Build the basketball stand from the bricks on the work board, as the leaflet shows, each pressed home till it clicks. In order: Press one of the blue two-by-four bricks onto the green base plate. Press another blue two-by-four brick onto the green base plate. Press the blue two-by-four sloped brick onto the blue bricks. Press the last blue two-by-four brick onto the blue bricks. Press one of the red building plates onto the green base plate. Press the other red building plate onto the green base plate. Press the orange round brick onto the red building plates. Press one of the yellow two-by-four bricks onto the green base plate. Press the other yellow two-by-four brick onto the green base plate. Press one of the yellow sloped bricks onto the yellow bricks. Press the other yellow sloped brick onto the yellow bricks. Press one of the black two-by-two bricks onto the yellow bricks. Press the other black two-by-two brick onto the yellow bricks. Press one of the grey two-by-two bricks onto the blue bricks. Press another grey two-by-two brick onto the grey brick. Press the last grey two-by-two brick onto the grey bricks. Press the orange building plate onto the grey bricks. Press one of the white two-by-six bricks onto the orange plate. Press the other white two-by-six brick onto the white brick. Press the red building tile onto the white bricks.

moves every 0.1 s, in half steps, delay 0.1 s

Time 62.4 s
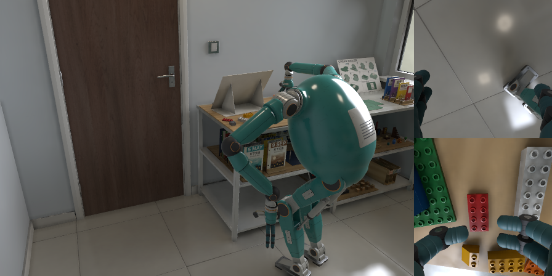C522 R646660839500600500442500581031t500475630i512524631m488523630e693601781 L575761577500600500512500599126t500575645i512426647m488426647e527646583

R504538493500502500500
R501534498
R500528500
R500518500
R500508500
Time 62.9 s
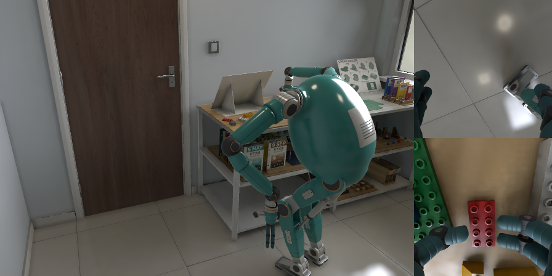C522 R647669837500600500443500582031t500475630i512524631m488523630e694604781 L575761577500600500512500599126t500575645i512426647m488426647e527646583

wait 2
R500500500
Rt500504500i500496500m500496500
Ri500495500m500495500
Rt500504500i500495500
Rt500503500i500495500m500495500
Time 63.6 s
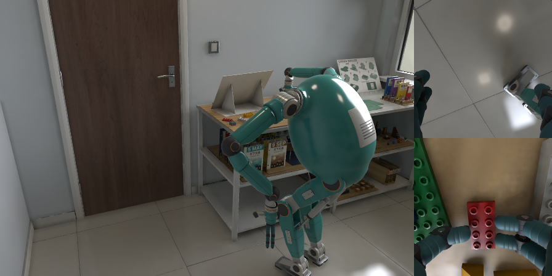C522 R647669837500600500443500582025t500478630i512520631m488520630e694605781 L575761577500600500512500599126t500575645i512426647m488426647e527646583

Rt500503500i500495500m500495500
Rt500503500i500495500m500495500
Rt500501500i500495500m500498500
Rt500501498i500499499m500499499
Rt500503497i500498498m500498498
hold
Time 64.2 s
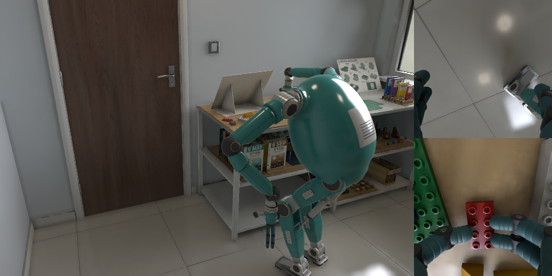C522 R647669837500600500443500582018t500480630i512515631m488516631e694605781 L575761577500600500512500599126t500575645i512426647m488426647e527646583

Rt500504498i500497499m500497499
hold
R500498500
R500488500
R500476500500502500500
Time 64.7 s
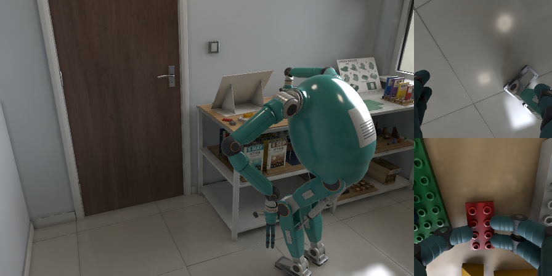C522 R647669837500600500443500582018t500480630i512516631m488516631e694605781 L575761577500600500512500599126t500575645i512426647m488426647e527646583

R506460498500510500500
R515448493500524500500
R537452483500542500500
R558464470500556500500
R569476460500562500500
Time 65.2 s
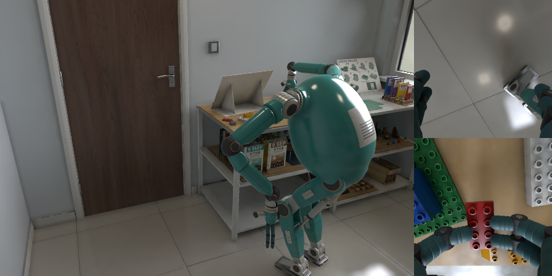C522 R652658834500600500464500593018t500480630i512516631m488516631e699600779 L574761577500600500512500599126t500575645i512426647m488426647e527646583

R567486453500562500500
R558492443500564500500
R549494433500564500500
R536498424501564502500
R522500420499564502500
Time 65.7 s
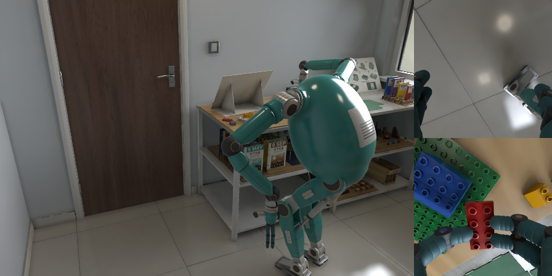C522 R668655819500600501523499597018t500480630i512516631m488516631e719588768 L575761577500600500512500599126t500575645i512426647m488426647e527646583

R511504417498564501500
R503510420498562501500e528478467
R500524437498550501500e518488478
R499536461499536502500
R501540481498520501500
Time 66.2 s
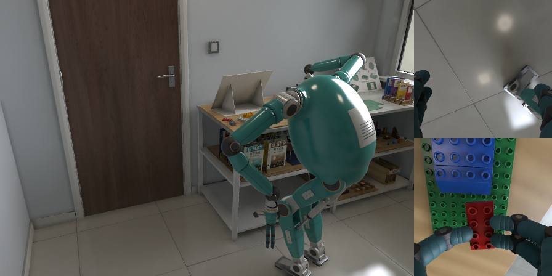C522 R670659799499600500569501572018t500480630i512516631m488516631e728580758 L575761577500600500512500599126t500575645i512426647m488426647e527646583

R498534494500506500500
R498520501
R500506500
hold
hold
R495504506501502498500t500504499i500496498
